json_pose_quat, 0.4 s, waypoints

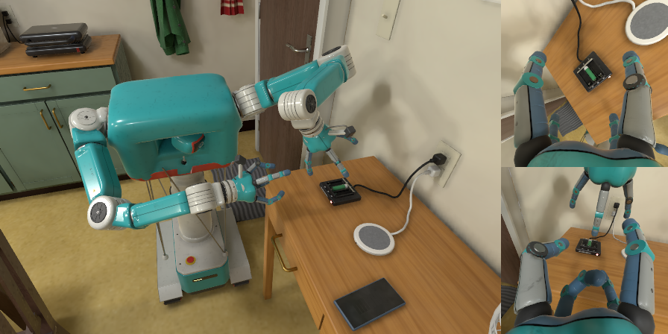R 435 242 111, -15 99 -7, 78 8 -62, 64, tips 0 -38 124, 72 0 123, 0 39 124, 17 0 79. L 442 401 163, -3 57 -82, 100 1 -3, 126, tips 0 73 124, 73 0 123, 0 -73 123, -72 0 123. Camera 1016 16 644, -76 20 -62, 26 96 -1
{"right": {"position": [0.435, 0.242, 0.111], "rotation": [0.634, -0.632, -0.370, -0.249], "gripper": 0.064, "thumb": [0.000, -0.038, 0.124], "index": [0.072, 0.000, 0.123], "middle": [0.000, 0.039, 0.124], "ring": [0.017, 0.000, 0.079]}, "left": {"position": [0.442, 0.401, 0.163], "rotation": [0.221, -0.674, -0.676, -0.199], "gripper": 0.126, "thumb": [0.000, 0.073, 0.124], "index": [0.073, 0.000, 0.123], "middle": [0.000, -0.073, 0.123], "ring": [-0.072, 0.000, 0.123]}}

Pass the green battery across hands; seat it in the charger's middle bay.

{"done": true}
